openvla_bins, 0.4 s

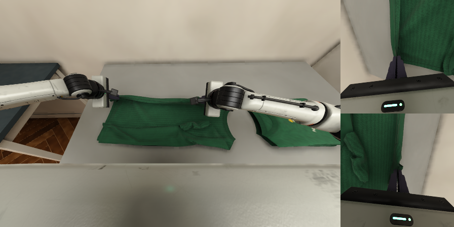R 160 -67 574, -2 -9 100, 6 -99 -9, 4. L -296 -91 623, -1 -1 100, 2 100 1, 3. Base. Head 0 58. Camera 1351, 0 -53 -85

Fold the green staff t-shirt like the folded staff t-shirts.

128 154 130 136 129 122 4 128 144 129 144 129 129 3 128 128 128 128 128
